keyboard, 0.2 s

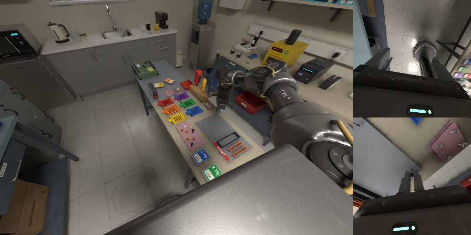R 306 648 603, 0 100 0, 12 0 99, 10. L -549 265 155, 0 100 0, 92 0 39, 110. Base. Camera 702, 0 77 64, 100 0 0

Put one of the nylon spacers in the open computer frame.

R> f1 x3
